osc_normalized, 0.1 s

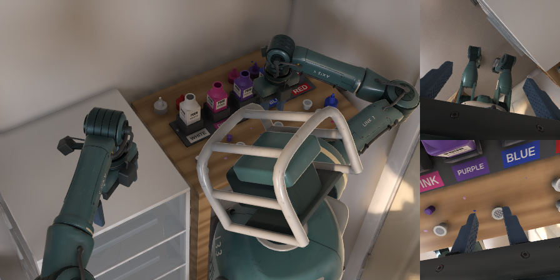R 223 -485 69, 0 -1 -100, -55 -84 1, 38. L 347 58 274, 0 0 -100, 0 -100 0, 110. Base. Camera -120 653 1336, 27 -59 -77, -89 -45 3

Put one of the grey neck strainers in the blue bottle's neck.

[-0.033, -0.002, -0.039, 0.004, -0.007, -0.006, 0.35, 0.000, 0.000, 0.000, 0.000, 0.000, 0.000, -1.00, 0.000, 0.000, 0.000]
